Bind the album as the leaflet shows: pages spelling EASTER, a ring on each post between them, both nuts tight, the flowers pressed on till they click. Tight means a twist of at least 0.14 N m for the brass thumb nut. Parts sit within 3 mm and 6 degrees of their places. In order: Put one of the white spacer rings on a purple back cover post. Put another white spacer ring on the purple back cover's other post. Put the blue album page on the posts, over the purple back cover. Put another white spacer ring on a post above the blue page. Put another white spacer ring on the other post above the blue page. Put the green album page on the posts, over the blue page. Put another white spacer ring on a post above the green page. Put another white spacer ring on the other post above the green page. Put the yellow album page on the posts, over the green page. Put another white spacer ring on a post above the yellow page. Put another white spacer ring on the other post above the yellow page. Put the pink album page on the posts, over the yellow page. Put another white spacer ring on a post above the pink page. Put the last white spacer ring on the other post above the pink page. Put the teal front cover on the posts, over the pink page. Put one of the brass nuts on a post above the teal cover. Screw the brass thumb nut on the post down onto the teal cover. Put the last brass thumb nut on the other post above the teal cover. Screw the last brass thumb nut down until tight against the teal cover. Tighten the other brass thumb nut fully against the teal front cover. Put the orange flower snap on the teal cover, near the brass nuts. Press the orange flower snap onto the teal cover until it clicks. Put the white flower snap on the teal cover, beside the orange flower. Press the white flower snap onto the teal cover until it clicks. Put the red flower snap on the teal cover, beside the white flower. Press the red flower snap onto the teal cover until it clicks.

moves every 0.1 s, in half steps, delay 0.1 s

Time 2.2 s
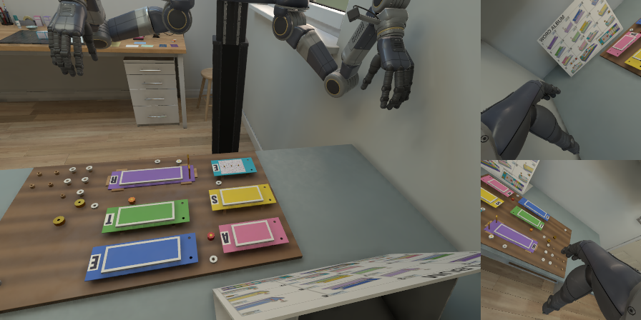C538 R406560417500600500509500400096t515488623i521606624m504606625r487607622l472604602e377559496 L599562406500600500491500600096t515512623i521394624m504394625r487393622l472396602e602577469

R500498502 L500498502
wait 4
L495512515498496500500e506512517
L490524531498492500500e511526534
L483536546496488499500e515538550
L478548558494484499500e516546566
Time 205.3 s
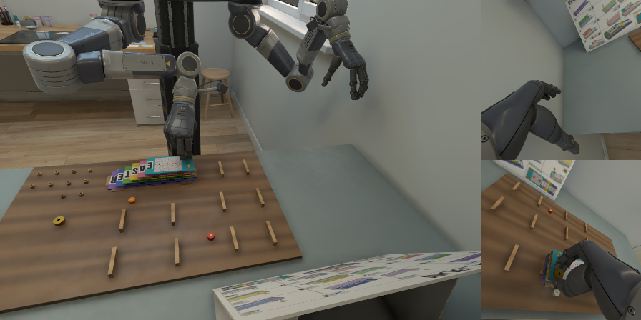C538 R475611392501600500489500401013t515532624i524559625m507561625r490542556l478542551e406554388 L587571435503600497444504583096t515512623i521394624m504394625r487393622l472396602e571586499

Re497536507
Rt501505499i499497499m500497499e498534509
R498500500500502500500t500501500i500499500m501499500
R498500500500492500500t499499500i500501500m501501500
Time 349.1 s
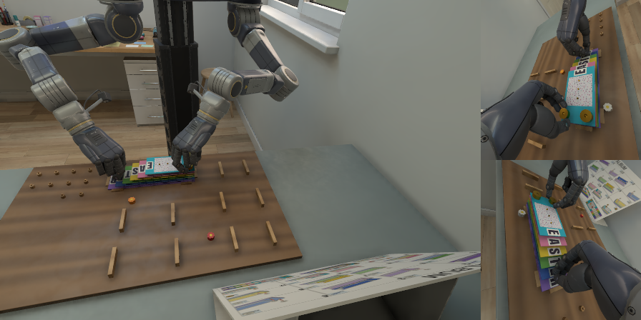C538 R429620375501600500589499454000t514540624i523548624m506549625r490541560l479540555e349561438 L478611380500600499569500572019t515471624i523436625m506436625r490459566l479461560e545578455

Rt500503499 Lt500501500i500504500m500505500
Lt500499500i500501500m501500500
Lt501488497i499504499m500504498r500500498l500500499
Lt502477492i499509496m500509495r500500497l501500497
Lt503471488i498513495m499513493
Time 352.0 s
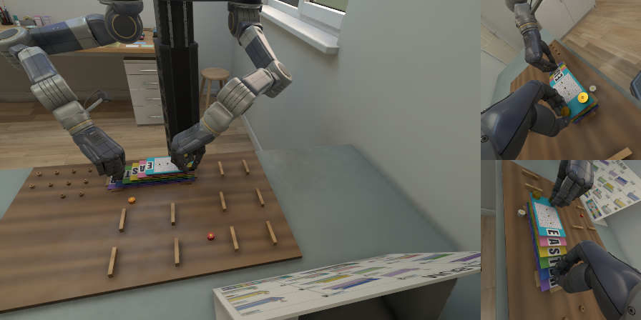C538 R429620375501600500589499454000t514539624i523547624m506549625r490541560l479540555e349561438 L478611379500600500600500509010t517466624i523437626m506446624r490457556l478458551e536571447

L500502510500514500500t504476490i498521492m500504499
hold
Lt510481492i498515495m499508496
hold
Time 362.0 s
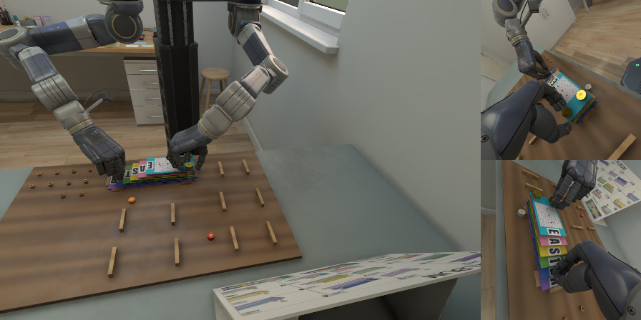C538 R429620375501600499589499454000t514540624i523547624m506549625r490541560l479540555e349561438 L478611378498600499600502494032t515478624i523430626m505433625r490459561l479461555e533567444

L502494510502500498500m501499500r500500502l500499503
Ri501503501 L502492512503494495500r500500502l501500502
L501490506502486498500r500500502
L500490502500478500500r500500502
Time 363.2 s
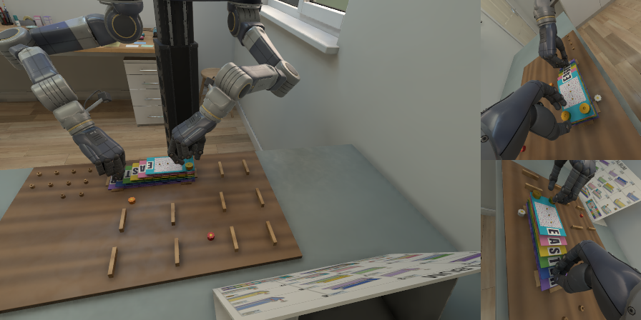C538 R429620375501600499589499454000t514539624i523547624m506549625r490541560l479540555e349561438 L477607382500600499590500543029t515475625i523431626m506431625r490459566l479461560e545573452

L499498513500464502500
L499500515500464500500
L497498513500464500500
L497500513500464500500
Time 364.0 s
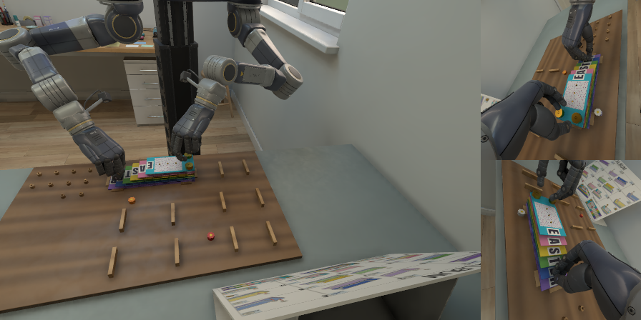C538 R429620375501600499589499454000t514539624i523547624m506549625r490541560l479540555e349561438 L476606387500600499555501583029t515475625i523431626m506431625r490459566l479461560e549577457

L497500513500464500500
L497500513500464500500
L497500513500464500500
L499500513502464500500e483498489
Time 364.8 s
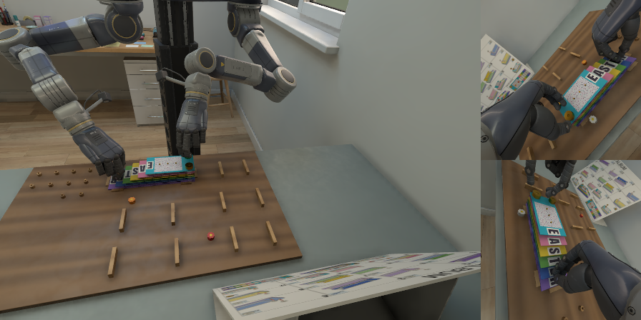C538 R429620375501600499589499454000t514539624i523547624m506549625r490541560l479540555e349561438 L475606392500600500502500600029t515475625i523431626m506431625r490459566l479461560e542579454

L501506504500488500500
L500508502
L500516502
L500518502
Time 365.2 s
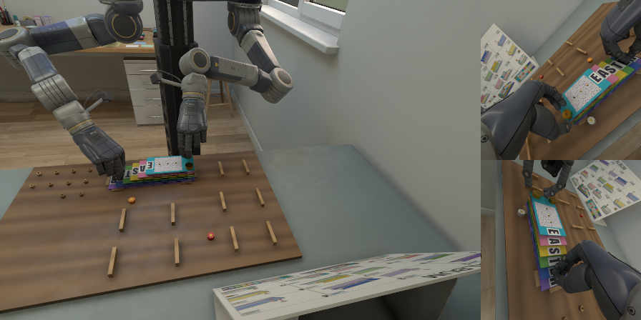C538 R429620375501600499589499454000t514539624i523547624m506549625r490541560l479540555e349561438 L475608392500600500495500600029t515475625i523431626m506431625r490459566l479461560e541580454

L500514500
L500510500
hold
hold
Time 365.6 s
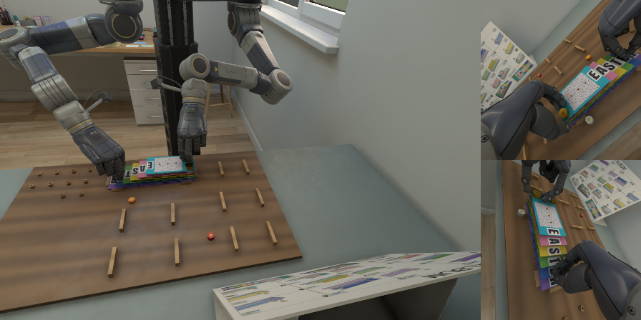C538 R429620375501600499589499454000t514539624i523547624m506549625r490541560l479540555e349561438 L475611392500600500495500600029t515475625i523431626m506431625r490459566l479461560e541581455

hold
hold
hold
hold
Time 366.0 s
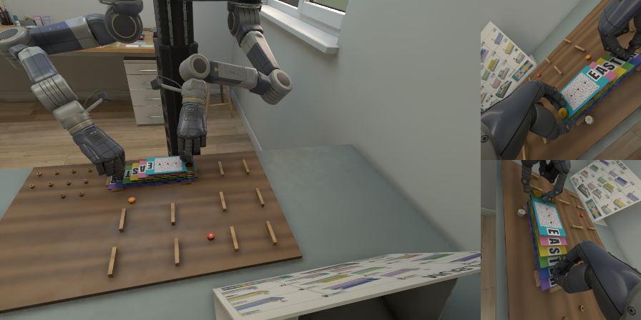C538 R429620375501600499589499454000t514539624i523547624m506549625r490541560l479540555e349561438 L475611392500600499495501600029t515475625i523431626m507431625r490459566l479461560e541581455

Lm500499501
L502502502
Lm499499501
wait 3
Lm500499500
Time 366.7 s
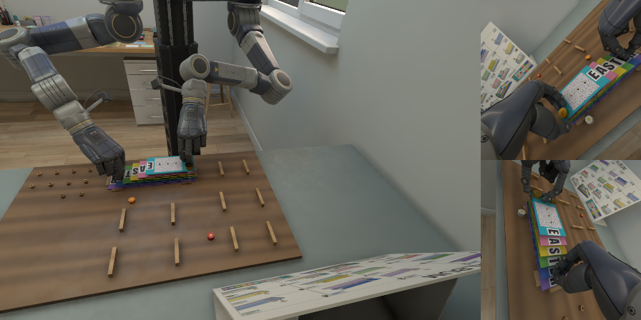C538 R429620375501600499589499454000t514539624i523547624m506549625r490541560l479540555e349561438 L475611392500600499495501600029t515475625i523431626m506431626r490459566l479461560e541581455

Lt500499500i500501500m500501500
L502502502502498500500
L504502499t500495500i500505500m500505500
Rt500503499 Lt499495500i500506500m500506500
Lt499495500i500506500m500506500
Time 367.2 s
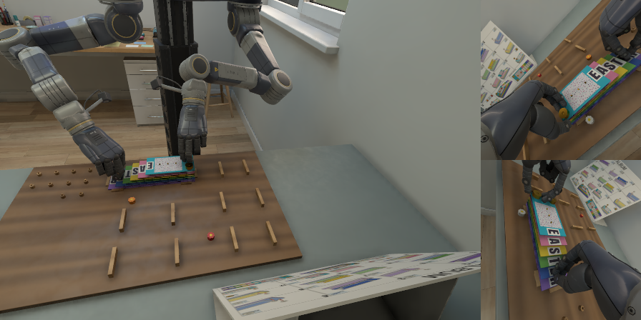C538 R429620375501600499589499454000t514539624i523547624m506549625r490541560l479540555e349561438 L475611392500600500494500600024t516472625i524433626m506434626r490459566l479461560e541581455

Lt500495500i500507500m500506500
Lt500499500i500508500m500506500
Li500508499m500506500
Lt500497499m500501499
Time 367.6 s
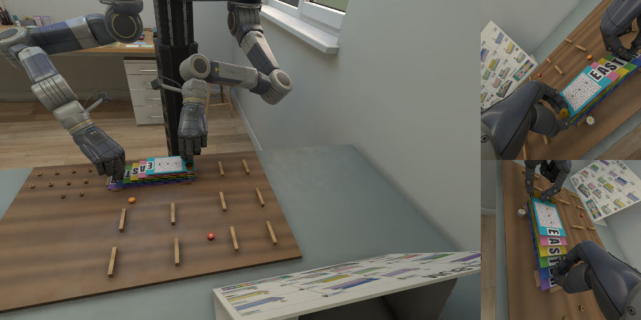C538 R429620375501600499589499454000t514539624i523547624m506549625r490541560l479540555e349561438 L475611392500600499494501600015t515471625i525439627m506442626r490459566l479461560e541581455

Lt501486496i498508497m500505497r500500499l500499499
Lt502475492i497512496m500509495r500500497l500500498
Lt503469487i496516493m499513493l501500497
L499502504500504500500t503470488r500500497l501500497
L500502502500524500500i497517493r500500497
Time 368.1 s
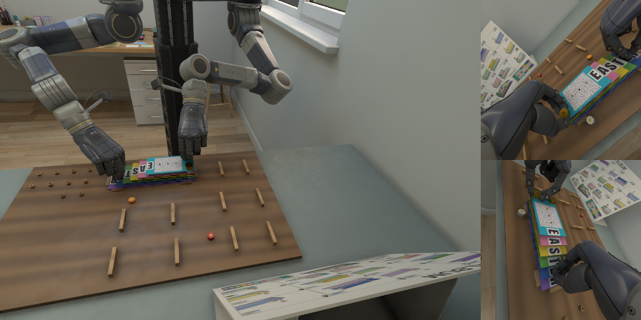C538 R429620375501600499589499454000t514539624i523547624m506549625r490541560l479540555e349561438 L475611392500600499495501600011t515467624i524439626m506443625r490460563l479461557e541581455

L502502502502548500500m500513494l500500497e534494515
L500502502502560500500r499500497
L500502502500560500500
L500502502500560500500t501471488r500499497l500499498
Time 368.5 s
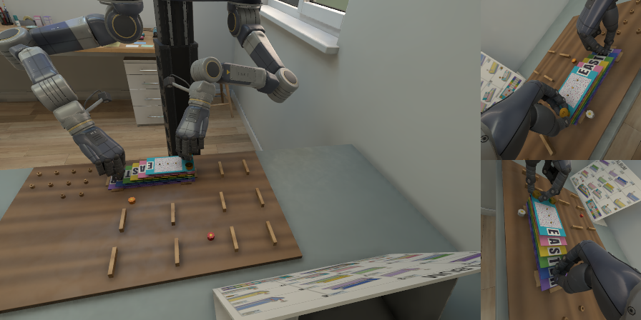C538 R429620375501600499589499454000t514539624i523547624m506549625r490541560l479540555e349561438 L475611392500600500534500594011t517467624i525439626m506444625r490460560l479461554e548580459

L501502504500560500500
L501502504500560502500e519482502
L501502504502562502500t500472488r500499498l500499499
L501502504500562500500
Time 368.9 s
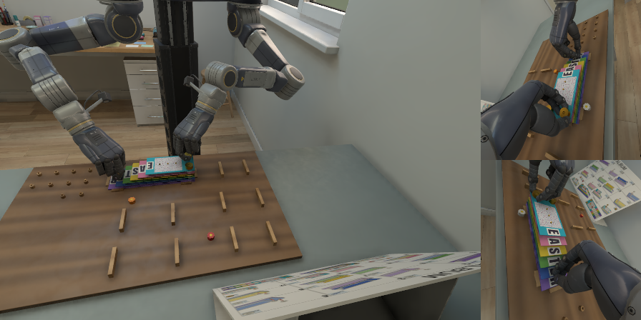C538 R429620375501600499589499454000t514539624i523547624m506549625r490541560l479540555e349561438 L475611392500600500567500574010t517467624i525439626m506443625r490459558l479460552e551578460

L501502504500560500500
L501502504500560500500t499472488i496518494r499499499l500499499
L501502504502562500500
L501502504502562498500
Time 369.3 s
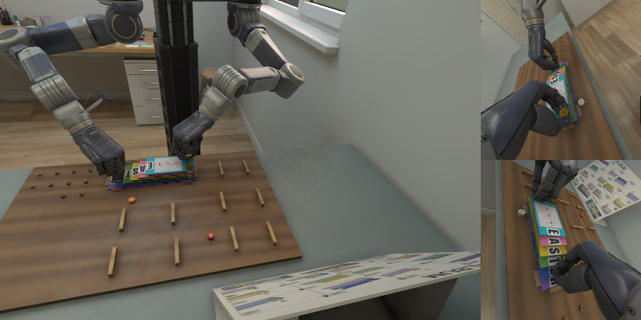C538 R429620375501600500589499454000t514539624i523547624m506549625r490541560l479540555e349561438 L475611391499600499593501537011t517466624i524439626m506443625r490458556l478459551e550576457

L501502504500556498500
L503502503500536500500
hold
hold
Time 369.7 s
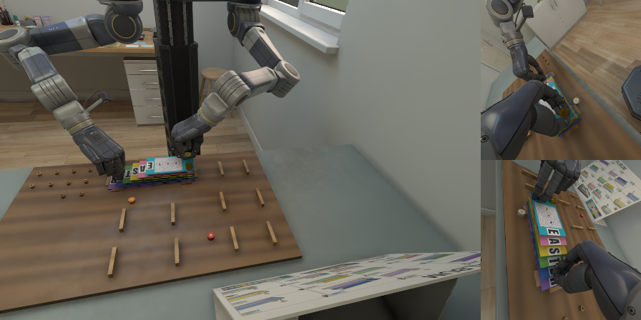C538 R429620375501600500589499454000t514539624i523547624m506549625r490541560l479540555e349561438 L475611391499600500600501506011t517466624i524439627m506443625r490457556l478458551e545573452

Lt498473489i497519493m500512494
L503502503500504498500
L503502503500516498500
L503502503500528498500
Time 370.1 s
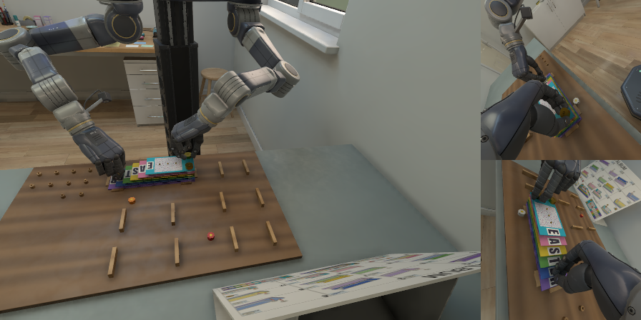C538 R429620375501600500589499454000t514539624i523547624m506549625r490541560l479540555e349561438 L475611391499600499600501503011t516467624i525439626m506443625r490457556l478458551e545573452

L503502503502534498500
L503502503502534498500
L503502503500522498500e487484488
hold
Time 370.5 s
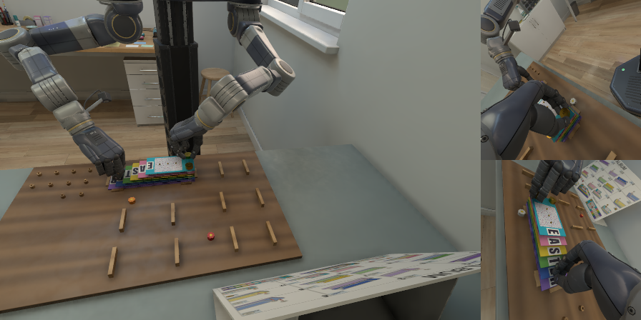C538 R429620375501600500589499454000t514539624i523547624m506549625r490541560l479540555e349561438 L475611391499600500598501481011t516467624i525439626m506443625r490457556l478458551e540570448

hold
hold
hold
L503504503t498472488i496517493
Rt501504499 L502504502500502498500t498479492i497513495m499509495
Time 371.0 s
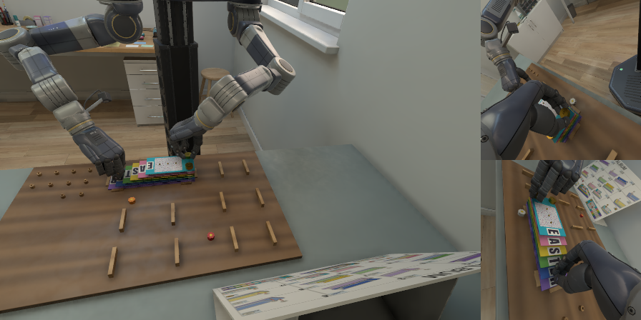C538 R429620375501600500589499454000t514539624i523547624m506549625r490541560l479540555e349561438 L475611391499600500598501480011t516467624i525440626m506443625r490457556l478458551e539569447

Lt499492498i499504499m500503499
Lt501501500i500499500m500499500
Lt501502500i500498500m501498500
Lt500503500i500497500m500497500
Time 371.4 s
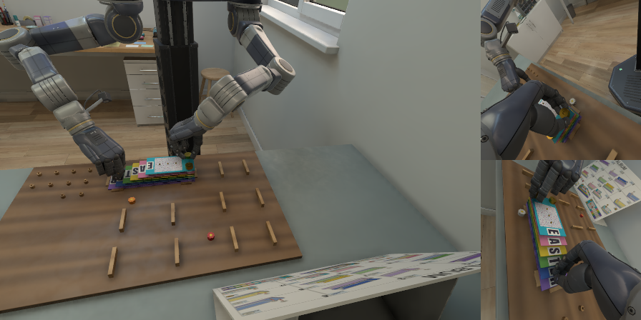C538 R429620375501600499589499454000t514539624i523547624m506549625r490541560l479540555e349561438 L475611391499600500598501479013t516468625i525439626m506442626r490457556l478458551e539569447

L500504502t500504500i500496500m500496500
Lt499507500i500491500m500491500r500500503l500501504
Lt499504499i499491499m500491499r500501504l500501503
Lt499502500i499491500m500492500r500502507l501502506
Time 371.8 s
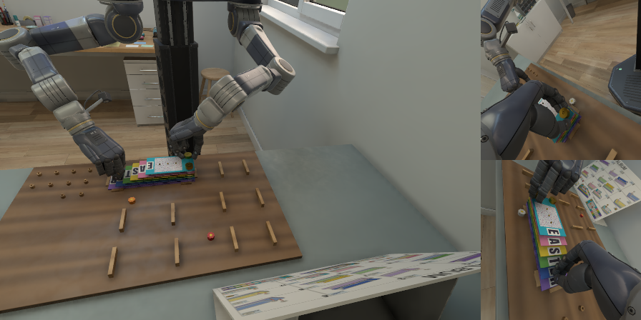C538 R429620375501600499589499454000t514539624i523547624m506549625r490541560l479540555e349561438 L475611391500600500598500479021t516473625i524436625m506437625r490457556l478459552e539569447

Li499494500m500495500r500501504l501501503
Lr500499504l500500503
Rt501503499 L500498502500492500500t500499500i500498500r500500502l500500502
L500496502500482500500i500499501r500500502
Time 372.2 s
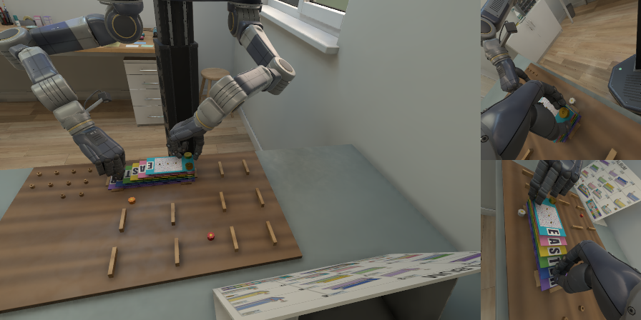C538 R429620375501600499589499454000t514539624i523547624m506549625r490541560l479540555e349561438 L475612391500600500598500479030t515475625i523430625m506430625r490459563l478460557e539569447

L500496502500468500500i501501501m500500501
L500498502500452500500i501503500m500503500r500501501l501500501
L500500502500432500500i500504500m500504500r500501501e542522536
L501500504500418500500
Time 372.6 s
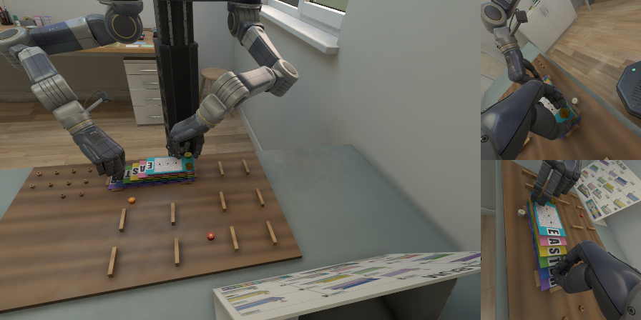C538 R429620375501600499589499454000t514539624i523547624m506549625r490541560l479540555e349561438 L475611391500600500600500503030t515474625i524429626m506429626r490459565l478461559e544572451

Rt500503499 L501498504500414500500r500500501
L498500502500412500500
L498500502500410500500
L498498502498410500500e496506501
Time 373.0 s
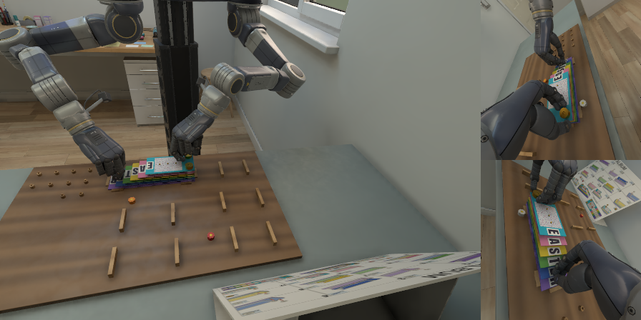C538 R429620375501600499589499454000t514539624i523547624m506549625r490541560l479540555e349561438 L475611392501600500578499562027t515474625i523433626m506432625r490460566l479460559e551576458

L498498502498410500500
L498500502500414500500
L500500500500426500500
L500500500500442500500e464500477
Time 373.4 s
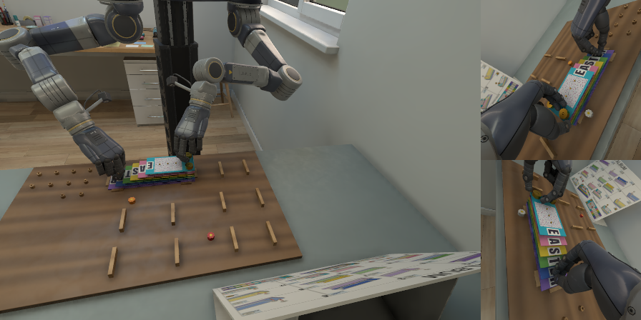C538 R429620375501600499589499454000t514539624i523547624m506549625r490541560l479540555e349561438 L475611392500600500523500597027t515474625i523433626m506432625r490460566l479460559e547578457

L500502502500466500500
L500504502502484498500
hold
hold
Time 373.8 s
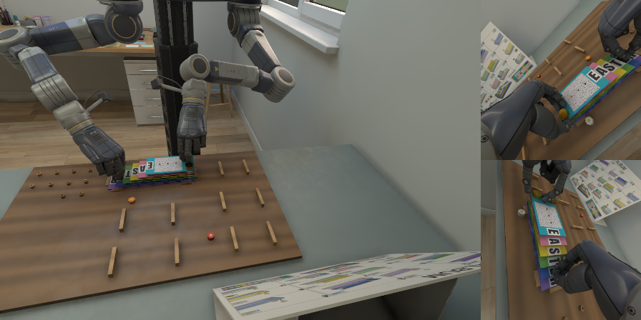C538 R429620375501600499589499454000t514539624i523547624m506549625r490541560l479540555e349561438 L474611392500600499494501600027t515474625i523433626m506432625r490460566l479460559e542579454

L502504502
Lt500495500i500506500m500505500
hold
Lt500495500i500506500m500505500
Lt500500499i500507500m500505500
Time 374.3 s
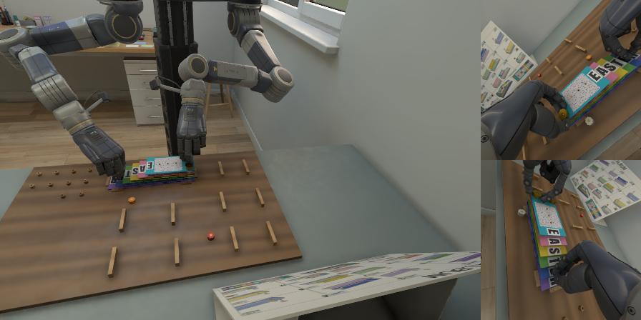C538 R429620375501600499589499454000t514539624i523547624m506549625r490541560l479540555e349561438 L475611392500600499494501600020t515471625i523436626m506436625r490460566l479460559e542578453

Lt500500499i500507499m500505500
Li500508499m500505500
Lt500499500i500504499m500501500
Lt501488497i499507497m500504497r500500499l500500499
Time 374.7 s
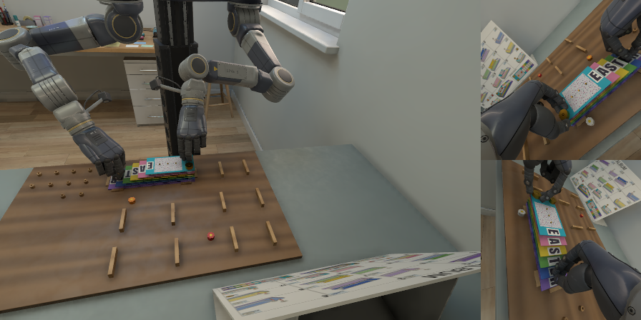C538 R429620375501600499589499454000t514539624i523547624m506549625r490541560l479540555e349561438 L475611392500600499494501600017t515472624i524440626m506440626r490460566l479460559e542578453

Lt502477493i498512495m499508495r500500497l500500497
Lt503471489i497515494m499512494
L501502504500514500500t503473490r500500497
L500502502500538500500t504474490i496515495m500512495r500500497l501499498
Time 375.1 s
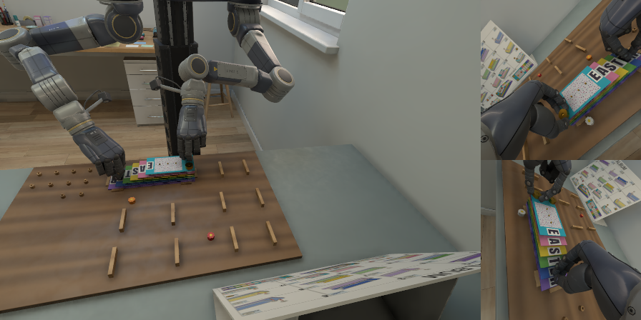C538 R429620375501600499589499454000t514539624i523547624m506549625r490541560l479540555e349561438 L475611392501600500495500600012t514468624i525442625m506441625r490460563l479460557e542578453

L502502502502556500500m500512494l501499498
Rt501504499 L502502502502562502500r500500497l501499498e537492521
L500502502500560502500t500474490i497515494m499511495l500500498
L501504504500560500500m499510495r500499497l500500498
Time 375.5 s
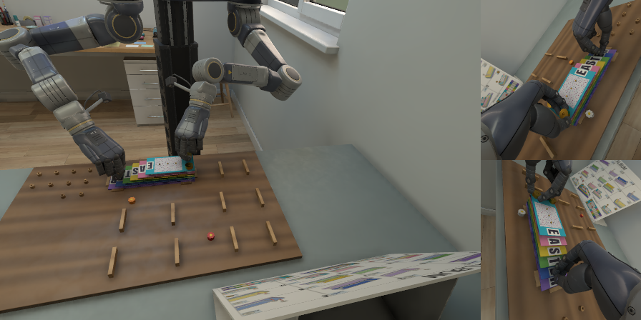C538 R429620375500600499589499454000t514539624i523547624m506549625r490541560l479540555e349561438 L475611392500600500534500594011t519468624i524442626m506443624r490460560l479459554e548578457

L501504504500562500500
L500504502500562500500t497475489r500499498l500499498
L500504502502560500500
L502502502502560500500
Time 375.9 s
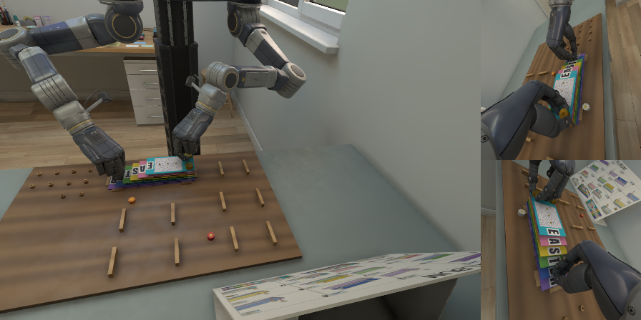C538 R429620375501600499589499454000t514539624i523547624m506549625r490541560l479540555e349561438 L475611392500600499572500570010t519468624i525442626m505443624r490459557l478459552e552576459

L502504502500562500500t496475490r500499499e490486484
L502504502500562500500
L502502502500560498500
L502504502500560498500
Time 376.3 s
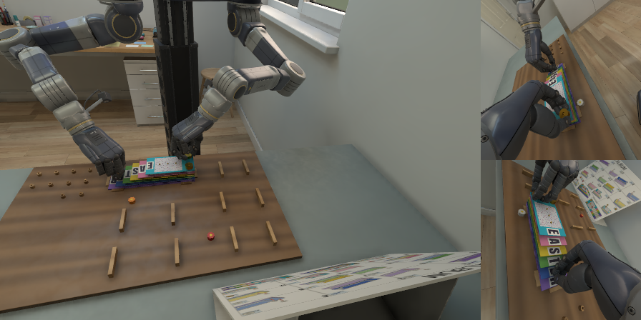C538 R429620375501600499589499454000t514539624i523547624m506549625r490541560l479540555e349561438 L475611392500600500595500532010t518468624i525442626m505443624r490458557l478458551e550573456

L502502502500548500500
L502502502500524500500
Lt494475490m500508496r499499499
hold
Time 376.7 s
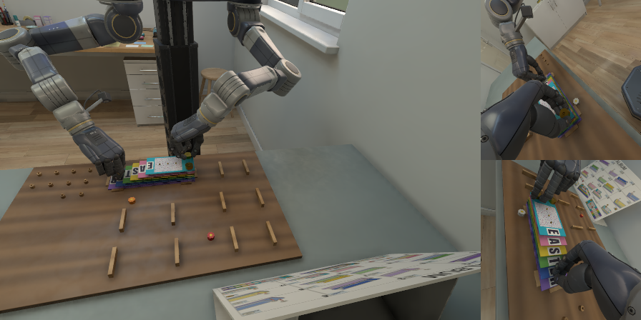C538 R429620375501600500589499454000t514539624i523547624m506549625r490541560l479540555e349561438 L475611391499600499600501506010t519468624i525441626m505444624r490458556l478458551e545572452

Rt501503499
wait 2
L502502502500518498500t492476490
L502502502500532498500
L500504502502536500500
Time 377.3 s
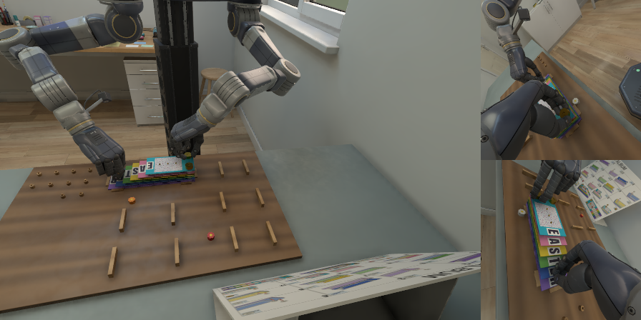C538 R429620375501600499589499454000t514539624i523547624m506549625r490541560l479540555e349561438 L475611391500600499600500499010t519467624i525440626m505444624r490457556l478458551e544571451

L500504502500534500500
L501502504500524498500t490476490i496518493m501507496
hold
L503504505t504480492i495519492m501505497
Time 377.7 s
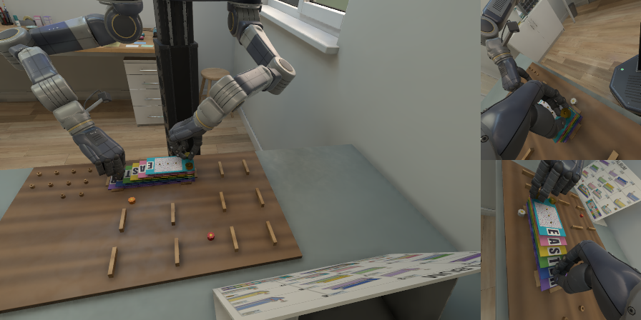C538 R429620375501600500589499454000t514539624i523547624m506549625r490541560l479540555e349561438 L474611391499600500598501480001t505460620i525441626m506447623r490457556l478458551e539569447

Lt513483494i495519493m500509496
Rt500503499 L502498502500500500500i496517494m499510496
Lt512490497
Lt510490497i496516494m498512495
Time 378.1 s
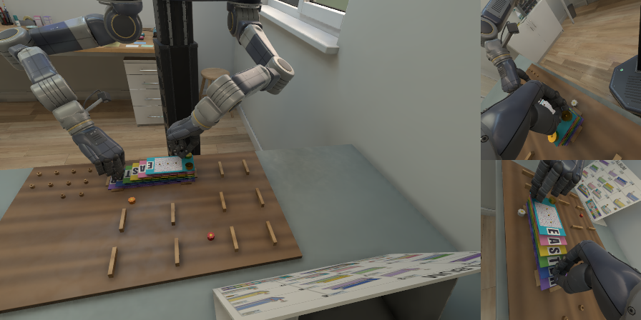C538 R429620375501600499589499454000t514539624i523547624m506549625r490541560l479540555e349561438 L473611391499600500598501480000t507450617i525446625m507445624r490457556l478458551e538569447

Li495516494
Lt510490497m499514493
Lt509496499i496511495m499510494r500500501l500500501
Lt507510504i500496500m499499498r500501504l501502503
